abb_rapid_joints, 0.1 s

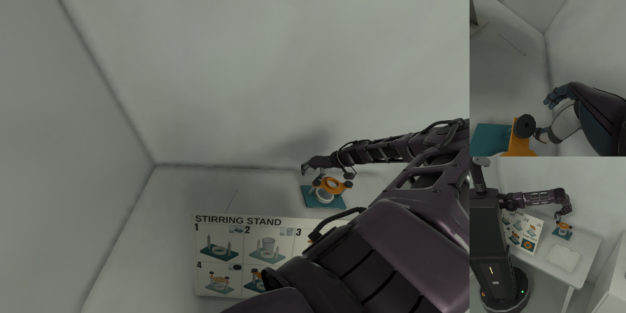R joints 0 102 -56 80 3 36 71, 308 -530 123, 0 1 -100, 89 46 0, 43, tips 12 14 104, 20 69 105, 6 69 105, -8 34 56, -18 33 50. Torso joints 690. Base. Head -30 46. Camera 120 -46 662, 60 -35 -72, -50 -87 0
MoveAbsJ [0.4,101.9,-56.0,80.0,3.0,36.2,71.3], vmax, fine, tool0;
g_MoveTo 42.6;
Set_thumb [12.2,13.5,104.5];
Set_index [20.5,68.8,105.4];
Set_middle [5.6,68.7,105.5];
Set_ring [-8.2,33.9,55.6];
Set_little [-18.1,33.1,50.3];
Set_torso [689.6];
Set_base [0.0,0.0,0.0];
Set_head [-30.1,45.9];

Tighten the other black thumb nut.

MoveAbsJ [4.4,104.4,-64.3,83.9,10.2,35.4,63.6], vmax, fine, tool0;
g_MoveTo 46.2;
Set_thumb [12.3,10.5,104.5];
Set_index [20.5,68.4,105.4];
Set_middle [5.5,69.0,105.4];
Set_ring [-8.2,33.8,55.6];
Set_little [-18.0,33.1,50.4];
Set_base [0.0,-0.1,0.0];
